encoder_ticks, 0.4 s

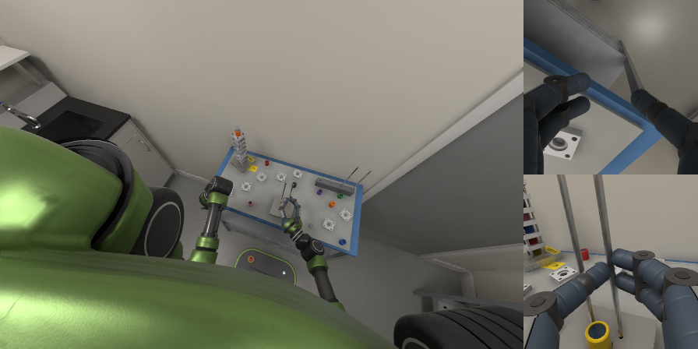R joints -25 -24 89 119 -44 -38, 419 5 124, 92 38 0, 38 -92 0, 1, tips 0 -9 145, 12 9 147, -12 10 147. L joints 14 -21 114 -39 -103 -80, 283 339 59, 0 0 -100, -50 87 0, 35, tips 0 27 145, 12 -25 147, -12 -25 147. Torso joints 772. Base. Camera 93 23 910, 46 17 -87, 34 -94 0
1761,1776,3055,3405,1549,1619,1,0,-9,145,12,9,147,-12,10,147,2203,1808,3349,1602,878,1143,35,0,27,145,12,-25,147,-12,-25,147,772,0,0,2048

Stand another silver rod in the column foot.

1762,1787,3025,3423,1538,1593,0,0,0,142,12,0,143,-12,3,144,2203,1808,3349,1602,878,1143,35,0,27,145,12,-25,147,-12,-25,147,772,0,0,2048
